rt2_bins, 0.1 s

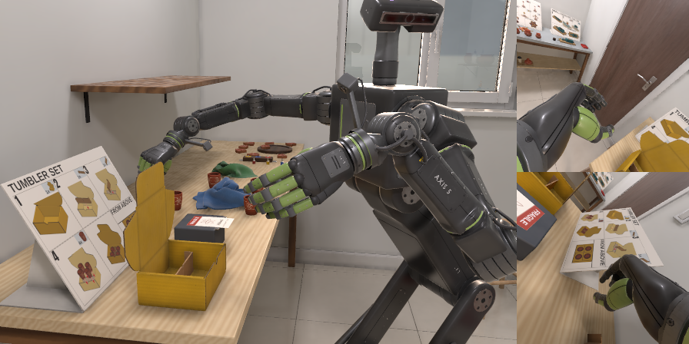R 583 -334 135, 36 -6 -93, 66 72 21, 11, tips 15 28 124, 15 66 126, 7 43 74, -10 40 66, -21 39 59. L 514 380 315, 61 -63 -48, -71 -70 1, 40, tips 15 -19 124, 21 -74 126, 4 -74 125, -12 -75 122, -27 -77 109. Base. Camera 773 1028 507, -35 -90 -24, -93 36 1

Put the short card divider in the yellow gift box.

0 129 110 121 122 121 138 226 128 128 128 128 128 128 128 128 128 128 128 128 128 128 128 128 128 128 128 128 128 148 128 128 128 128 128 128 128 128 128 128 128 128 128 128 128 128 128 128
